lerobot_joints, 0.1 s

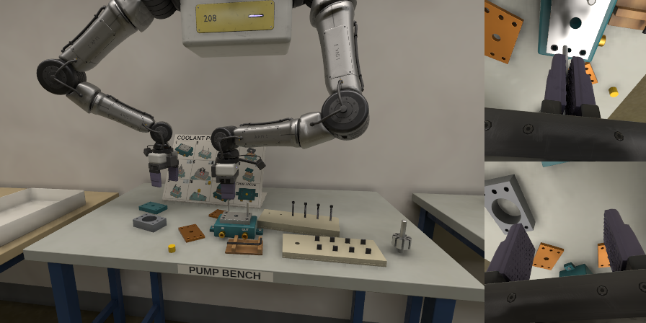R joints 14 56 -119 119 -11 -63 42, -20 -276 988, 0 0 -100, -94 35 0, 72. L joints 24 11 -111 102 18 -84 19, 83 -27 980, 0 0 -100, 100 -1 0, 5. Torso joints 708. Base. Camera 817 111 1240, -97 -13 -21, -13 99 -1
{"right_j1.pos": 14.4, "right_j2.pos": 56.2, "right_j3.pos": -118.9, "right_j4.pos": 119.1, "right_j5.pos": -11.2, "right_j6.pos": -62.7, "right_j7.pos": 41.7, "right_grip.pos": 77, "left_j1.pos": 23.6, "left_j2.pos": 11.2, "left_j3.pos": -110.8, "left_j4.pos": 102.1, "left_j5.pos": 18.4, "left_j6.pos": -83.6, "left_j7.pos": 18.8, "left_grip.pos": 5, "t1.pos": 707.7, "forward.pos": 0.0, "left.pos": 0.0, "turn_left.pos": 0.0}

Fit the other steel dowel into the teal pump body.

{"right_j1.pos": 14.4, "right_j2.pos": 56.1, "right_j3.pos": -118.9, "right_j4.pos": 119.1, "right_j5.pos": -11.2, "right_j6.pos": -62.7, "right_j7.pos": 41.7, "right_grip.pos": 77, "left_j1.pos": 23.8, "left_j2.pos": 9.7, "left_j3.pos": -110.3, "left_j4.pos": 99.7, "left_j5.pos": 18.9, "left_j6.pos": -82.4, "left_j7.pos": 17.6, "left_grip.pos": 0, "t1.pos": 707.7, "forward.pos": 0.0, "left.pos": 0.1, "turn_left.pos": 0.0}
